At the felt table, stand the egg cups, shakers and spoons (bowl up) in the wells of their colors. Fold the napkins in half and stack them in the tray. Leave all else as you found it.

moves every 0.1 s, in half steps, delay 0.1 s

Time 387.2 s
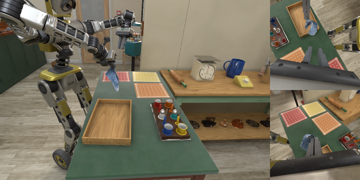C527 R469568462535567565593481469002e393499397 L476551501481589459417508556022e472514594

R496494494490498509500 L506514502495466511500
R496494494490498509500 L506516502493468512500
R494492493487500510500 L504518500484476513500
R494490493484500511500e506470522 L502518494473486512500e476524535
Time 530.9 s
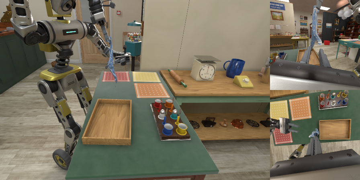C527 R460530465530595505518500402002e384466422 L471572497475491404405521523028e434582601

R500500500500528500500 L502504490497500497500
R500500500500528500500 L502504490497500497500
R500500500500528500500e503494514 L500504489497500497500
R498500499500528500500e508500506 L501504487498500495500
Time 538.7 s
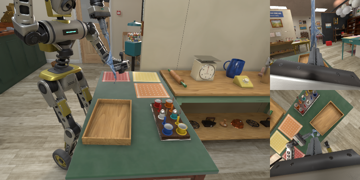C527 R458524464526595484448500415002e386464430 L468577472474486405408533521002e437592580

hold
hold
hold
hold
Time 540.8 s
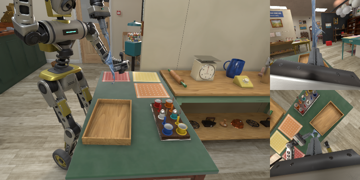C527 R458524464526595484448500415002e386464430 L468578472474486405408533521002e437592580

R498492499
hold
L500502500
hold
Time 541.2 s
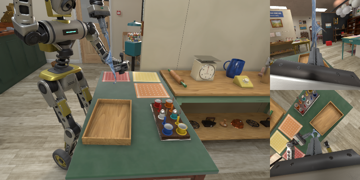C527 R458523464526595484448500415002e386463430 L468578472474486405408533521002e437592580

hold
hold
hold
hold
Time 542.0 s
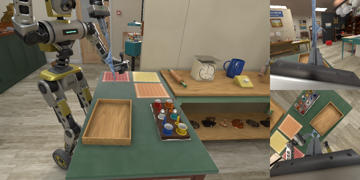C527 R458524463527595483449499414002e386463430 L468578472474487404408533521002e437592580

R495502491502492496500 L503496508506498501500
R495502491502492496500 L501496507506500501500
R497504492502490496500 L503494508504500500500
R498504490501490498500 L503494508504500500500
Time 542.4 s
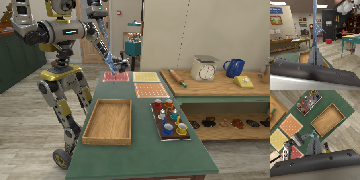C527 R457524461530594487455502411002e383464426 L469577474474492404408532522002e439590583

R496504489499492497500 L503494508506500501500
R497504492500492496500 L500494509506500501500e514484519
R497504492502492496500 L500494509506498501500
R497504492502492496500 L503494508504498500500
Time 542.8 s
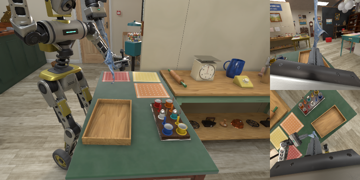C527 R456525459534594489461503408002e382465422 L469576476475496403408531523002e441588586

R498504490502492496500 L501494507504500500500
R498504490502490496500 L501492507506500501500
R497506492501490498500 L501492507506500501500
R497506492501490498500 L501494507506500501500
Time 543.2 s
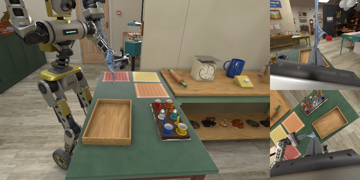C527 R456526457536593492467505406002e379467418 L470574477476500403407530523002e443585589

R497506492502490496500 L503494508506500501500
R497506492502490496500 L501492507506498501500
R497506492500492496500 L501492507506498501500
R497504492500492496500 L501492507506500501500
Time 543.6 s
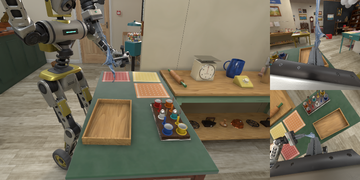C527 R455528456539592496474506404002e378469414 L470573479476504403407528524002e444582592

R497506492502490496500 L501492507506500501500
R497506492502490496500 L502492505
R497506492502490496500 L502492505504500500500
R499506493502490496500 L501492507506500501500
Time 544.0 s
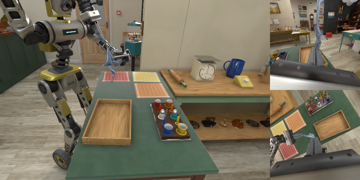C527 R455529454542591499481508402002e375471411 L471571480477508403407527525002e446580594

R499506493501490498500 L501492507506498501500
R499506493501490498500 L501492507506498501500
R498506495500490496500 L501492507506500501500
R497506492500490496500 L500492504506500501500
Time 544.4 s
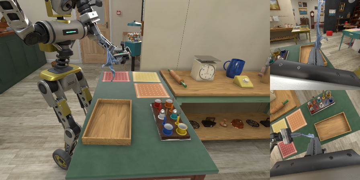C527 R454530452544590503489509401002e374474407 L471569482478512403407526525002e448576596

R497508492502490496500 L500492504506500501500
R499508493502490496500 L502492505506500501500
R498506495502490496500 L501492507506500502500
R498506495502490496500 L499490506506500502500
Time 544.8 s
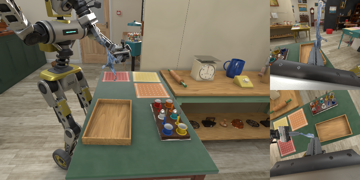C527 R454532451546588507496509401002e372477404 L471568483478517404406524526002e450573598

R498508495502490496500 L500490504506500501500
R499508493502490496500 L500492504506500501500
R499508493502490496500 L500492504506500501500
R498506495502490496500 L500490504506498501500
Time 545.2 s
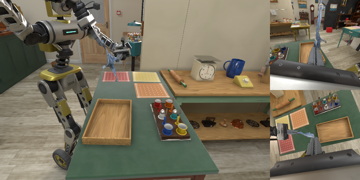C527 R453533450548587511504511401002e370480400 L471566484478521405406522527002e452570599

R498506495499490497500 L500490504506498501500
R498506495500490496500 L500490504506500501500
R500508496502490496500 L500490504506500501500
R501508494502492496500 L501492503506500501500
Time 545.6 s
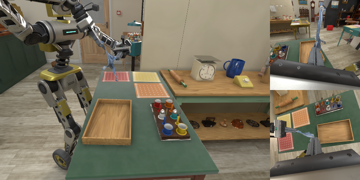C527 R453535449550586515511511401002e368483397 L471564485478525406406521527002e454567601

R500508496502492496500 L501492503506500501500
R498508495502490496500 L500490504506500501500
R498508495502490496500 L500490504506500501500
R500508496502490496500 L500490504506498501500
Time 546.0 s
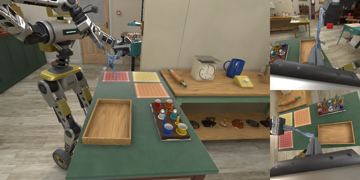C527 R453536447551584519518512402002e367487395 L471562486479530407406519528002e456564601

R500508496501490498500 L500490504506498501500
R498508495501490498500 L500490504506500501500
R500508496502490496500 L499492502506500501500
R499508497500490496500e492510494 L499490502506500501500
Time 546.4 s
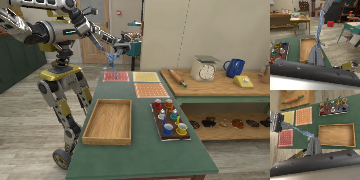C527 R453538446551583524525512404002e366490392 L471560487479534408406518528002e457561602

R499508497500490496500e492508494 L499490502506500501500e510484502
R499508497502490496500 L498490504506500501500
R500508496502490496500 L499490502506500501500
R500508496502490496500 L501490503506498502500
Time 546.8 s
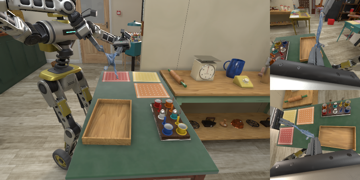C527 R452540446551581528533512406002e364493391 L471557487480538410405516528002e459558602

R499508497502490496500 L501490503506498501500
R499508497502490496500 L499490502506500501500
R499508497502490496500 L499490502506500501500
R502508496502490496500 L499490502506500501500
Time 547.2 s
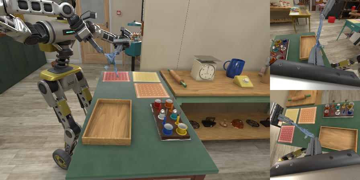C527 R452542445551579533540511409002e363496389 L471555488480542412405514528002e461556601

R501508498500490496500 L499490502506500501500
R501508498500490496500 L497490501506500502500
R499508497502490496500 L497490501506500501500
R499508497502490496500 L499490502506500501500
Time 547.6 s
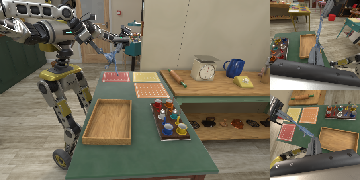C527 R452543444551578537547511412002e362499388 L471553488480546413405513529002e462555600

R501508498501490498500 L500490500506498501500
R501508498501490498500 L500490500506498501500
R501508498502490496500 L499490502506500501500
R501508498502492496500 L497490501506500501500
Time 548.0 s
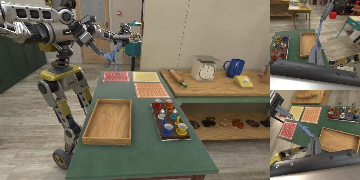C527 R453545444550576541553510416002e362502386 L471551488481550416405511528002e464553599

R501508498500492496500 L498490499506500501500
R500508500500490496500 L498490499506500501500
R500510500502488496500 L500490500506498501500
R501508498502490496500 L500490500506498501500
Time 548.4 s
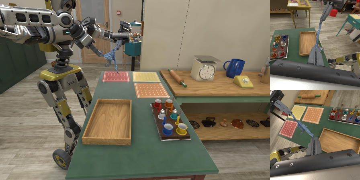C527 R453547444549575545559509420002e362505386 L470549488481554418405510529002e467552597

R501508498502490496500 L498490499506500502500
R500508500502490496500 L498490499506500501500
R500510500502490496500 L498490499506500501500
R502508501502490496500 L498490499506500501500
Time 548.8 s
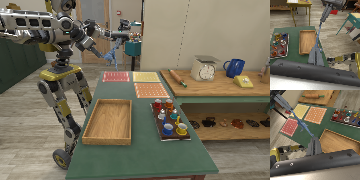C527 R453549444548573549565508425002e362507385 L470546488481558420404508528002e469550594

R502508501502490496500 L498492499506498501500
R500508500502490496500 L498490499506498501500
R500508500500492496500 L498490499506500501500
R500508500499492497500 L498490499506500501500
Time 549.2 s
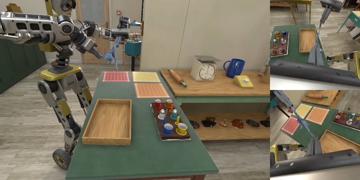C527 R453551444546571553571507430002e362510384 L470544488482561423404507528002e471548592

R502508501501490498500 L498490499
R502508501502490496500 L498490499506498501500
R502508501502490496500 L496490498506498501500
R502508501502490496500 L497490497506500501500
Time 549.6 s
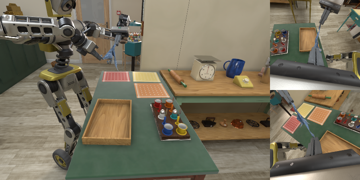C527 R453552444544570557575506434002e363512384 L469542488482565426404505527002e473547589

R502508501502490496500 L497490497506500501500
R501508503502490496500 L499490497506500501500
R501508503500490496500 L496490498506500501500
R501508503500490496500 L496490498506500502500
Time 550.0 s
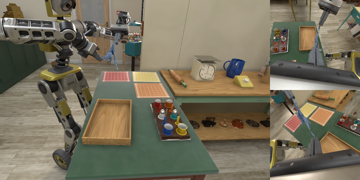C527 R453554444542568561580504440002e364514383 L469540487482568429404504527002e475545586

R502508501502490496500 L499492497506498502500
R502508501502490496500 L499490497506498501500
R501508503502490496500 L497490497506500501500
R501508503501490498500 L495490496506500501500
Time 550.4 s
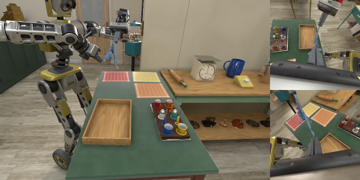C527 R454556444539566564584502446002e365516383 L468538487483571431404502527002e477542583

R503508503499490497500 L497492497506500501500
R503506503500492496500 L498492495506498501500
R501506503502492496500e506502501 L499492497
R500504500501494498500 L499494497504500502500
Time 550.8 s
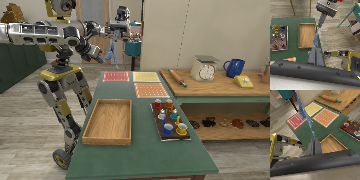C527 R454557445536565567588500452002e367517383 L468536486483574435403500526002e479540579

hold
hold
hold
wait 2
R500500500500500500523
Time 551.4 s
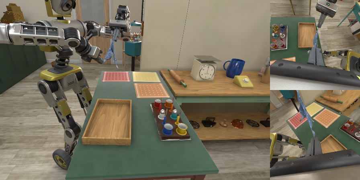C527 R454558445535565568589500454002e367517383 L468536485482574436404500526002e479539578

hold
hold
hold
R499498497
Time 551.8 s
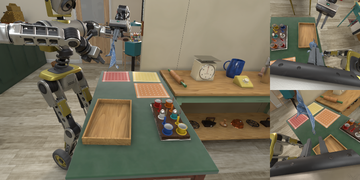C527 R454558445535565568589500454025e367517383 L468536485482574436404500526002e479539578

R495492491
R492486483503500499500
R488488477506498496500
R491502481511498494500
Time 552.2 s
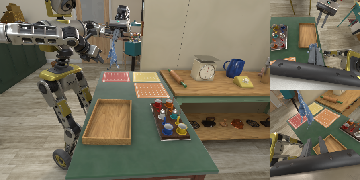C527 R453556443535564568589500454025e366517383 L468536485482574436404500526002e479539578

R499522493516498494500
R505536504519498491500 L500500500
R505542509522498490500
R505542509522498490500
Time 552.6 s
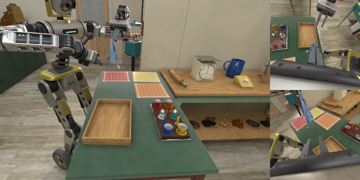C527 R453560442537555575589500455025e363523382 L468536485482574436404500526002e479539578

R506540507520498489500
R506538507519498491500
R506534507517498492500
R504528506514500493500
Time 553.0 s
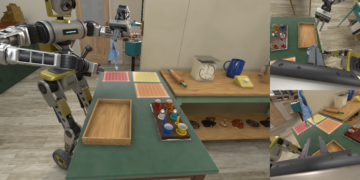C527 R454568443540539583590500457025e363531382 L468536485482574436404500526002e479539578

R502520505511500496500
R500512504506500496500
hold
R500502500
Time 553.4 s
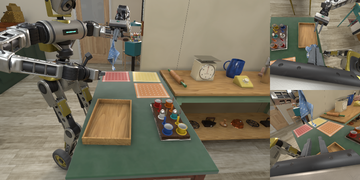C527 R454573444541531586590500457025e364536382 L468536485482574436404500526002e479539578

hold
hold
hold
hold
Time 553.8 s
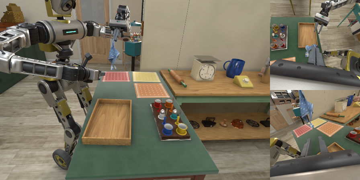C527 R454573444541531586590500457025e364537382 L468536485482574436404500526002e479539578

hold
hold
hold
hold
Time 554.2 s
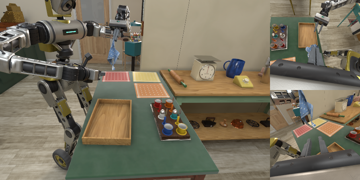C527 R454573444541531586590500457025e364537382 L468536485482574436404500526002e479539578

hold
hold
hold
hold
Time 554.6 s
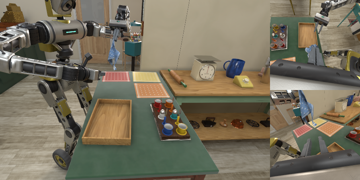C527 R454573444541531586590500457025e364537382 L468536485482574436404500526002e479539578

hold
hold
hold
hold
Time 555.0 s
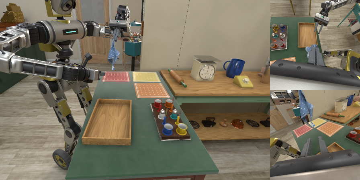C527 R454573444541531586590500457025e364537382 L468536485482574436404500526002e479539578

hold
hold
hold
hold
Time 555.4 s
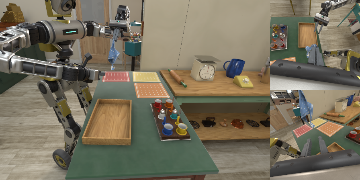C527 R454573444541531586590500457025e364537382 L468536485482574436404500526002e479539578

hold
hold
hold
hold
